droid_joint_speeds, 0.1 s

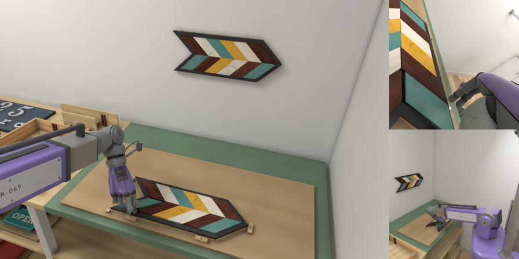R joints 24 76 90 -27 -100 129, 461 -284 54, 0 3 -100, -89 -45 -1, 50, tips 15 15 122, 24 80 123, 6 79 122, -8 30 73, -17 30 64. Torso joints 697. Base. Camera -228 -493 775, 85 0 -53, 1 -100 2

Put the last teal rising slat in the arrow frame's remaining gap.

[-0.07, 0.00, -0.034, 0.08, 0.09, 0.09, 0.47, 0.000, 0.000, 0.000, 0.000, 0.000, 0.000, 0.000, 0.000, 0.000, 0.001, 0.007, 0.011, 0.000, 0.000, 0.000, 0.000, 0.000, 0.000, 0.00]
